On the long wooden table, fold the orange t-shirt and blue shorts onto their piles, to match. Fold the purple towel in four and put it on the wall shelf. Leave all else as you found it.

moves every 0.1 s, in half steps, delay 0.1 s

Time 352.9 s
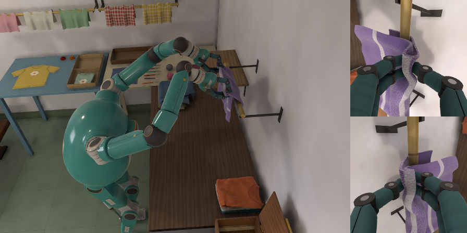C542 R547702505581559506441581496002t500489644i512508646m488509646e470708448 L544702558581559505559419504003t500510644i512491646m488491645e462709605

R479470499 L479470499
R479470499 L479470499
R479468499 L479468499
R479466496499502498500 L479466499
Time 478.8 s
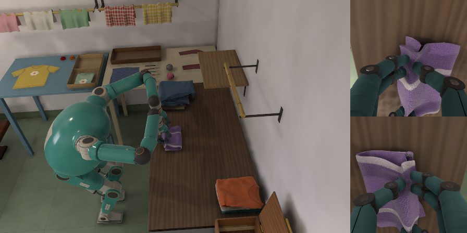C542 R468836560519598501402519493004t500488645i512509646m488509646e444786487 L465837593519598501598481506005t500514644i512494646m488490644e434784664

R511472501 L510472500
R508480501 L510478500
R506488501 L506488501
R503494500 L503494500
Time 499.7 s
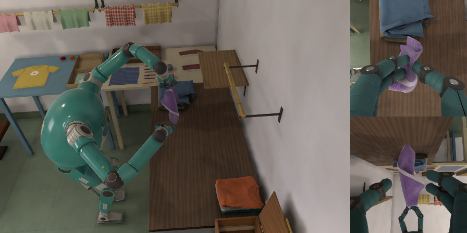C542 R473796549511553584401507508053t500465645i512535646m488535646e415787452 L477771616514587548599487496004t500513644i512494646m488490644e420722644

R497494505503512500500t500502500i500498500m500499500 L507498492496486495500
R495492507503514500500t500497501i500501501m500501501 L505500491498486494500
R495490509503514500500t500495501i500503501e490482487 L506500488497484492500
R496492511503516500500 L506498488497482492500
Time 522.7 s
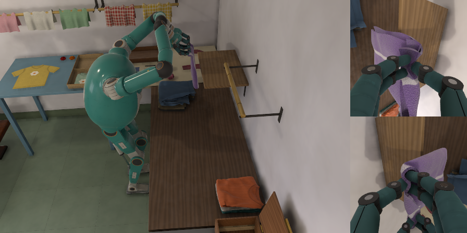C542 R508727641567574505426567494000t500492645i512504647m488504647e475712570 L508735674566575504575434506001t500512644i512495646m488492644e455716740

hold
hold
hold
hold
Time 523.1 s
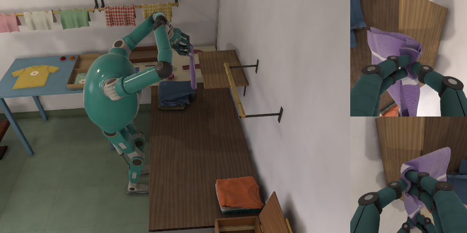C542 R508727640567574505426567494000t500492645i512504647m488504647e475712570 L507735674566575504575434506001t500512644i512495646m488492644e455716739

hold
hold
hold
hold
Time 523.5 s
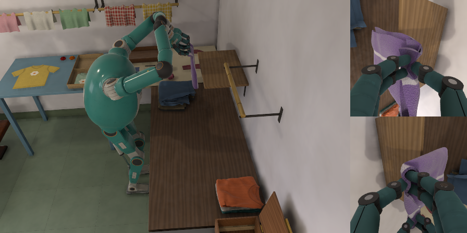C542 R508727641567574505426567495000t500492645i512504647m488504647e475712570 L507735674566575504575434506001t500512644i512495646m488492644e455716739

hold
hold
hold
hold
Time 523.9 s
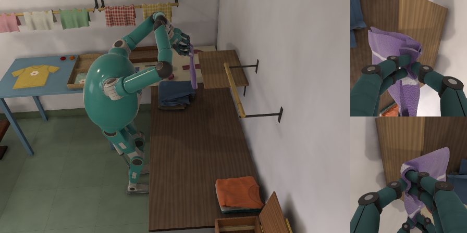C542 R508727641567574505426567494000t500492645i512504647m488504647e475712570 L507735674566575504575434506001t500512644i512495646m488492644e455716739

hold
hold
hold
hold
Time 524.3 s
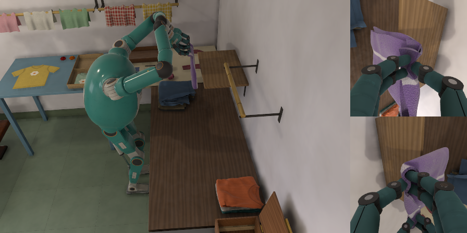C542 R508727641567574505426567494000t500492645i512504647m488504647e475712570 L507735674566575504575434506001t500512644i512495646m488492644e455716739

hold
hold
hold
hold
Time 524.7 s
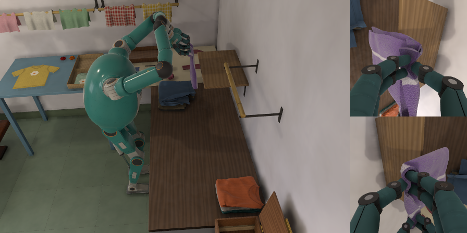C542 R508727641567574505426567494000t500492645i512504647m488504647e475712570 L507735674566575504575434506001t500512644i512495646m488492644e455716740

hold
hold
hold
hold
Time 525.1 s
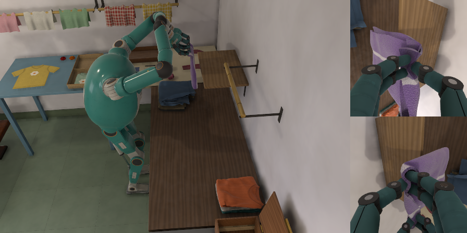C542 R508727641567574505426567494000t500492645i512504647m488504647e475712570 L507735674566575504575434506001t500512644i512495646m488492644e455716740

hold
hold
hold
hold
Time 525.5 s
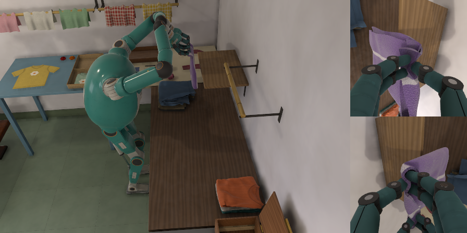C542 R508727641567574505426567494000t500492645i512504647m488504647e475712570 L507735674566575504575434506001t500512644i512495646m488492644e455716740

hold
hold
R503500500 L503500500
R506500501e493490495 L506500501
R513500500e492486493 L511500501
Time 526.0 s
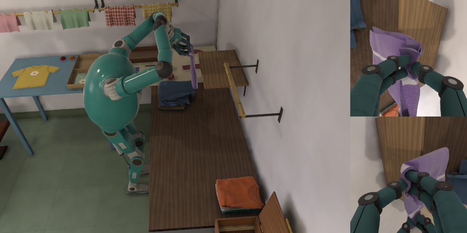C542 R508727641567574505426567494000t500492645i512504647m488504647e474712570 L508735674566575504575434506001t500512644i512495646m488492644e455716739

R518498501e492486493 L517500499500500497500
R526502500499500498500e492488493 L524502502
R531498501500500497500e489484493 L530498502500500497500
R538498500500500497500e495492497 L534500501500500497500
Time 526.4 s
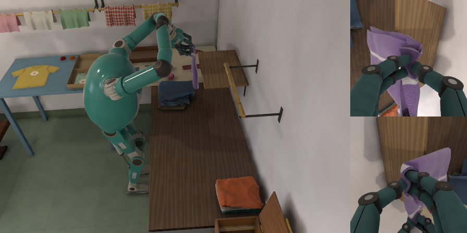C542 R513727641568573504427568494000t500492645i512504647m488504647e472708568 L512734674567574505574433506001t500512644i512496646m488492644e456717739

R544504501500500497500 L538504500500500497500
R545500503 L542500502
R545502503500500497500 L544500504499500496500
R545500503 L542502502
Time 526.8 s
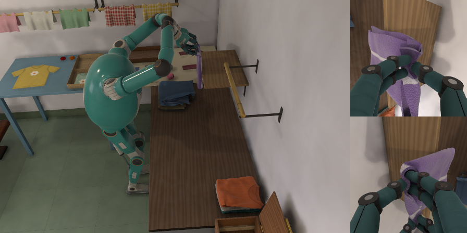C542 R522727641569573505428569495000t500492645i512504647m488504647e473710570 L521735674568573505573432505001t500512644i512496646m488492644e458719737

R542500502500500497500 L541502501502500496500
R542500502501500494500 L542502502502500496500
R545502503 L545502503499500496500
R545502503500500497500 L544502504499500496500
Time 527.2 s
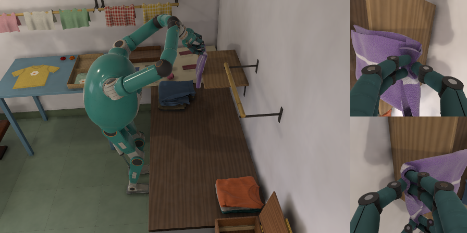C542 R531727642570571505429570495000t500492645i512504647m488504647e474711571 L529735675570571505571430505001t500512644i512496646m488492644e460720735

R545502503500500497500 L542502502
R545500503501500494500 L542502502502500496500
R546502504 L542502502501500494500
R544502504501500494500 L542504502501500494500
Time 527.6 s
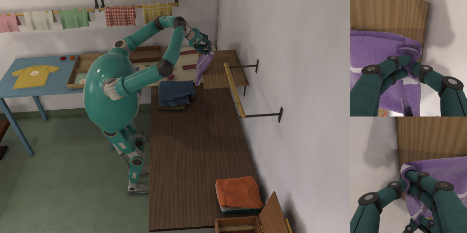C542 R541728642572569505431572495000t500492645i512504647m488504647e476713574 L538735675571570505570428505001t500512644i512496646m488492644e462721732

R544504504 L545504503499500496500
R544504504501500494500 L544504504499500496500
R545504503 L544504504501500494500
R544504504501500494500 L545504503501500494500
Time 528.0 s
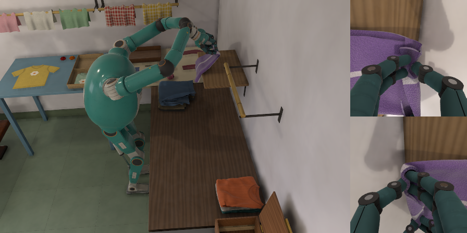C542 R551728643574567505433574495000t500492645i512504647m488504647e477715578 L548736676574568505567426505001t500512645i512496646m488492644e465723729

R546504504 L545504503501500494500
R546506504501500494500i500486493 L544506504501500494500
R544506504 L544506501
R544504504499500496500 L545504503499500496500
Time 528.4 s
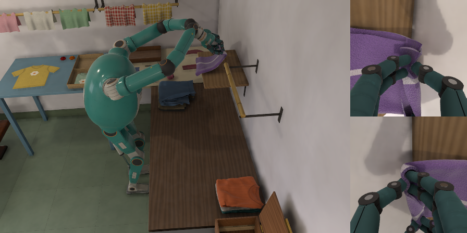C542 R562730644576565505435576496000t500492645i512504647m488504647e478718585 L559737677576565506565424505001t500512645i512496646m488492644e468725724

R542502502499500496500 L542504502501500494500
R538504503501498494500 L538506503
R534504504 L534504501499500496500
R528502501500500497500 L527502502
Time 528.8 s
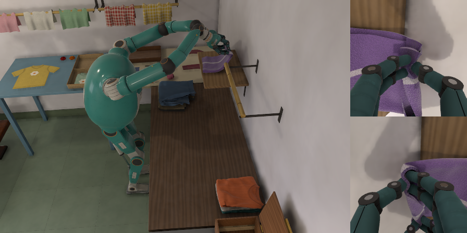C542 R571731644578563505437578496000t500492645i512504647m488504647e478720591 L568738678577563506563422504001t500512645i512496646m488492644e470727719

R520502502 L521502501
R514502502 L514500502
R508500501 L509500498
hold
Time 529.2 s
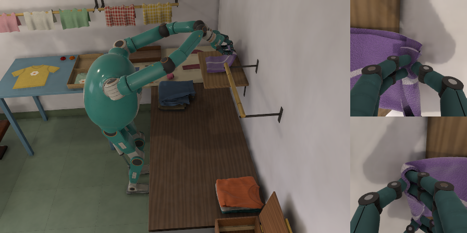C542 R575731644578562505438578496000t500492645i512504647m488504647e478721594 L572739678578562505562422505001t500512645i512496646m488492644e470727716

L500500500502500499500
hold
hold
R497502500 L498502501
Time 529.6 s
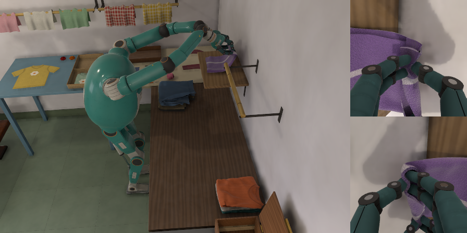C542 R575731645578562505438578496000t500492645i512504647m488504647e478721594 L572739678578562506562421504001t500512645i512496646m488492644e470727716

R494502499500500503500 L496502501500500503500
R486504498499500506500 L492504499499500506500
R479504499499500508500 L486504498499500508500
R473508498499500511500 L482506499499502511500
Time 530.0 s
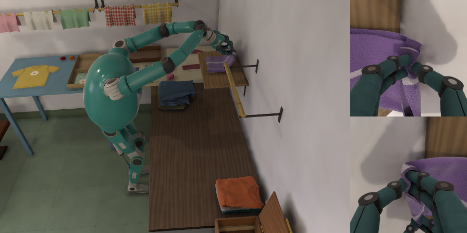C542 R573732645577564505436577495000t500492645i512504647m488504647e478720593 L571739678577564506564423505001t500512645i512496646m488492644e470727716

R470508498500500513500 L482506499500500513500
R470510498500500513500 L482508499500500513500
R470514498499500511500 L480510498500500513500
R473516498499502511500 L480512500499500511500
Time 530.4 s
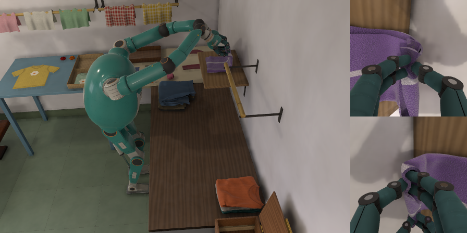C542 R566734644571571505430571495000t500492645i512504647m488504647e478720590 L567741677571571505571429505001t500512644i512496646m488492644e470726716

R473516498500500513500 L480512500499500511500
R472516499500500513500 L481512502500500513500
R473518498499500511500 L480512500500500513500
R473520498499500511500 L480514498499500511500t500486493i500513494
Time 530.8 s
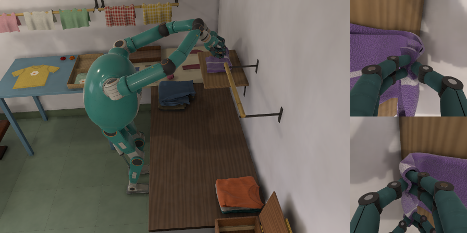C542 R560737644564576505424565495000t500492645i512504647m488504647e479721588 L562744678564577505576436505001t500512644i512496646m488492644e470726717

R475520497499500511500 L482516499499500511500
R476520498499500511500 L482516499499500511500m500508497
R476520498499500511500 L482514499499500511500
R479518499499500511500 L482514499500500510500
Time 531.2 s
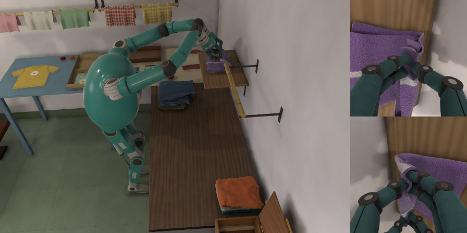C542 R555742644559581504419559494000t500492645i512504647m488504647e479721586 L559747677558581504581442506001t500511644i512496646m488492644e470726717

R483516498500500510500 L484512500502500509500
R487514500501500507500 L490510500499500506500
R493508498 L494506499500500503500
R497502500498500501500
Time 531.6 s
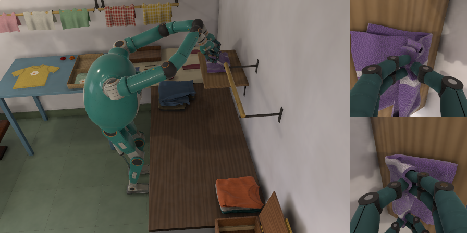C542 R551745644553585504416553494000t500492645i512504647m488504647e480723585 L555750677553585504584447506001t500511644i512496646m488492645e470727718

hold
L500500500
hold
R500502500
R497502500 L500502500
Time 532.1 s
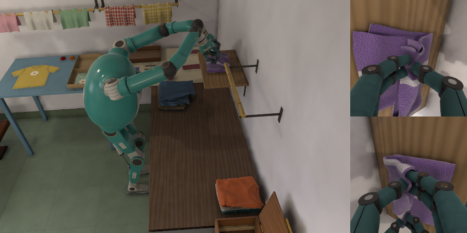C542 R551746643553585503415553494000t500492645i512504647m488504647e480723585 L555750677553585504585447506001t500511644i512495646m488492645e470727718

R494504499501502502500 L498502501498502501500
R491508502 L497506502500502503500
R487512503500502503500 L495508504
R487516503 L494510502500502503500
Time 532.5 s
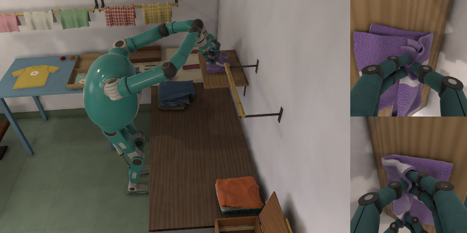C542 R549747644552585503415552495000t500492645i512504647m488504647e480724585 L554751677552585503585448505001t500511644i512495646m488492645e470728719

R487516503500502503500 L492510503500502503500
R486518501500504503500e501500494 L492512503500502503500
R484518502500504503500 L495512504500504503500
R485516504500502503500 L497510502500504503500
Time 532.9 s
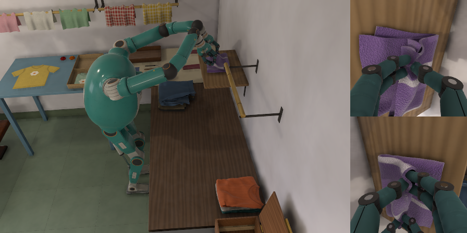C542 R546751644551586502414551497000t500492645i512504647m488504647e480724583 L553753678550586502586449504001t500511644i512495646m488492645e470729721

R487518503501502504500 L495512504500502503500
R487518503501502504500 L494512502500502503500
R487518503500504503500 L495512504501504504500
R488518501500504503500 L497514502
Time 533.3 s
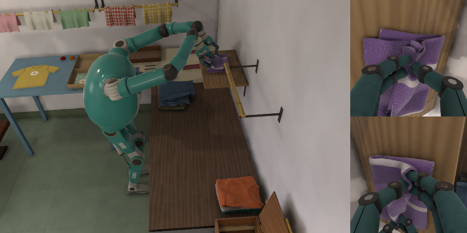C542 R543754645549587501413549498000t500492645i512504647m488504647e481726583 L552756678549587501587451502001t500511644i512496646m488492645e469730722

R488516501498502504500 L497514502500502503500
R493512501 L497510502500502503500
R496508501500502503500 L498506501
hold
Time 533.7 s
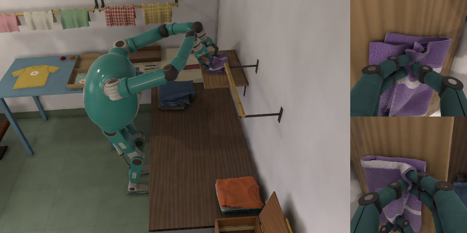C542 R541757645547588500412547499000t500492645i512504647m488504647e481727583 L551758679547588500588453500000t500511644i512496646m488492645e469731723

hold
hold
hold
R499494498500500503500t500516492i500487493m500486493 L500492500500500503500t500487494i500512494m500507497
R497488500501498504500t500503496i500500497m500499497 L497484500499500506500t500498498i500500498m500497500
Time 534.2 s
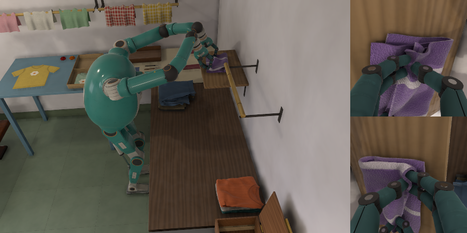C542 R541757645546589500411546500000t500492645i512504647m488504647e481727583 L551758679546589500589454500001t500511644i512496646m488492645e470731723

R494488499501498507500t500484500i500517500m500517500 L494484499501500507500t500514501i500482501m500483502
R494490499499498508500t500475501i500523500m500523500 L494490499501500507500t500523502i500472501m500478502
R494490499499500506500t500474501i500522500m500522500 L496492498501498507500t500522501i500474500m500478501
R496490501499500506500t500485500i500518500m500518500 L496492498501498507500t500512500m500487500
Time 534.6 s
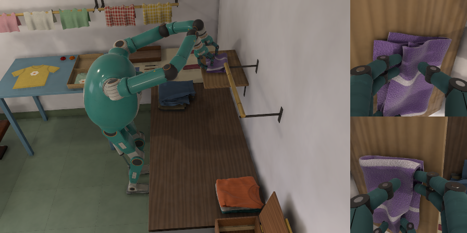C542 R540755645541591500409541499036t500470646i512524647m488523647e481726585 L550755679541591500591459501042t500531646i512472647m488471647e470729720

R494490499501500507500t500494500 L494494499501500507500i500494500
R494490499501498507500t500499500 L494494499501500507500i500498500m500499500
R496492501499498508500i500502500 L494494499499498508500
R496492501499500508500 L494494499499498508500
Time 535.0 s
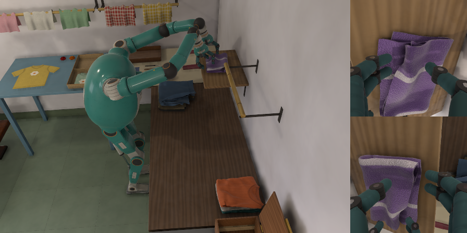C542 R539753645536593501407536498052t500464645i512534647m488534647e480724587 L548754678536593500593464502052t500535645i512466647m488466647e470727717

R496492501501500507500 L496494501501500507500
R494492499499498506500 L496494501501500507500
R494492499499498506500 L494494499501498507500
R496490498501500507500 L494494499499498506500
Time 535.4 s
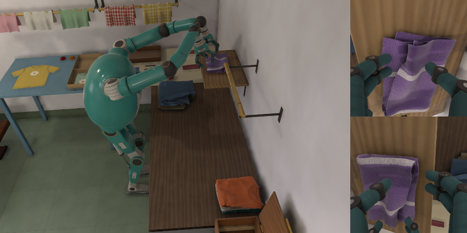C542 R537751645531595501405531497052t500465645i512534647m488534647e480723588 L547752679531595501595469502052t500535645i512466646m488466647e470725714

R496490498499500508500 L494492499499500506500
R496490501499498508500 L496492501501500507500
R496490501499498506500 L497490500501498507500
R494488499499500506500 L499488498501498507500
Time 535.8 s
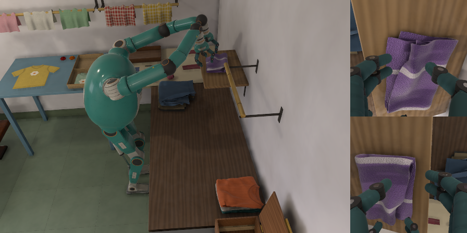C542 R536749645526597501403526497052t500465645i512534646m488534647e479722591 L546751679526597501597474503052t500535645i512466646m488466647e471724710

R494484499 L499484498
R497482500 L500482500
R500480500 L501478502
R500480500 L500476500500500500500
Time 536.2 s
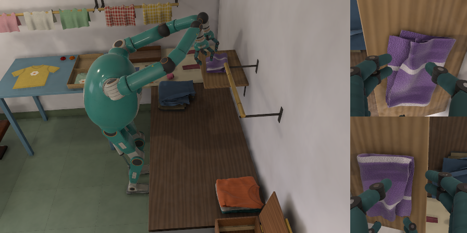C542 R536745645524597501403524497052t500465645i512534646m488534647e478719594 L546746679524597501597476503052t500535645i512466646m488466647e470721706

R500480500 L500476500
R500482500 L500478500
R500484500 L500480500
R500488500 L500486500
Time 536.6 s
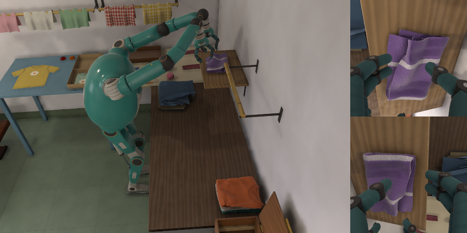C542 R535741645524597501403524497052t500465645i512534647m488534647e476717596 L546742679524597501597476503052t500535645i512466646m488466647e469718702

L502492499
hold
hold
hold
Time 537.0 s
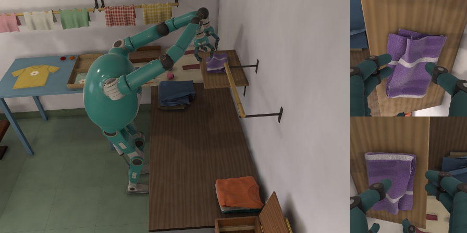C542 R535741645524597501403524497052t500465645i512534646m488534647e476717596 L546741678524597501597476503052t500535645i512466646m488466647e469717700

L501502502t500495500i500505500m500505500
L505506503
L509514505t500495500i500505500m500505500
L512520506t500498500i500501500m500502500
L513522507500498500500t500493499i500505499m500506499
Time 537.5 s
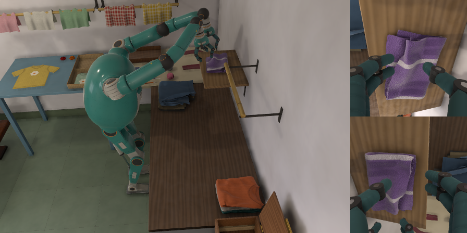C542 R535741645524597501403524497052t500465645i512534646m488534647e476717596 L547743679524597501597476504042t500530645i512471647m488471647e470718700

L513522507t500497500i500502500m500502500
L512522506t500493499i500506499m500506499
L509524505t500502500i500500501m500499500
L508526504500498500500
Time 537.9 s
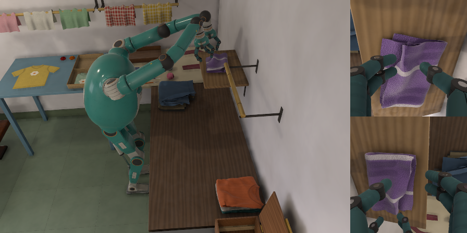C542 R535741645524597501403524497052t500465645i512534647m488534647e476717596 L550747681524597501597476504032t500524645i512475646m488475646e471721700

L508526504t500504501
L507524502500498500500i500499500
L505526503
L504526505500498500500
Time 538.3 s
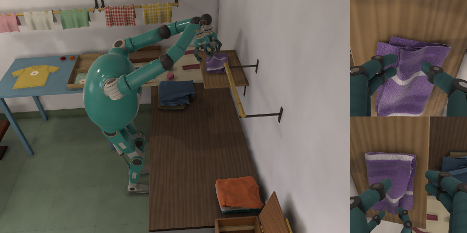C542 R535741645524597501403524497052t500465645i512534646m488534647e476717596 L552753681524597501597476506038t500528646i512473647m488473646e472724702

L504522505
L502516503
L502510499
hold
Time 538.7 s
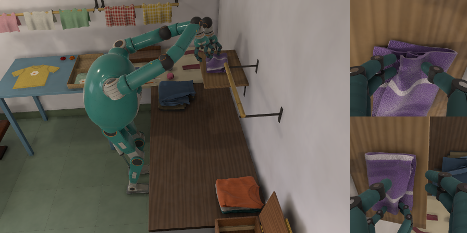C542 R536741645524597501403524497052t500465645i512534646m488534647e476717596 L552757682524597502597476506038t500529646i512473647m488473646e472726704

L500502500
hold
hold
L499502498t500495500i500505500m500503501
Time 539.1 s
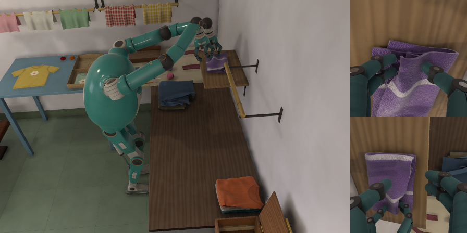C542 R535741645524597501403524497052t500465645i512534646m488534647e476717596 L552758682524597502597476506038t500529646i512473647m488473646e472726704

L497504500m500504501
L496506501t500494500i500505500m500505500
L496506501t500494500i500505500m500506500
L497504500t500494500i500505500m500506500
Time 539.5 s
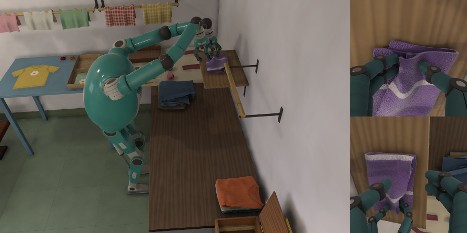C542 R535741645524597501403524497052t500465645i512534646m488534647e476717596 L552759682524597502597476506028t500523646i512478647m488477647e472727707

L497502500t500494500i500505500m500506500
L496502498t500494500i500506500m500506500
L496502498t500494500i500506500m500506500
L497502500t500493499i500506499m500506499
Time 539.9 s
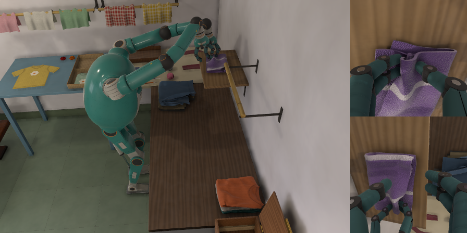C542 R535741645524597501403524497052t500465645i512534646m488534647e476717596 L551759682524597502597476506017t500518646i512484647m488484647e472727708

L496502501t500492499i500506500m500507500
Lt500497499i500506500
L497502500i500506500m500507499
Li500507499m500508498
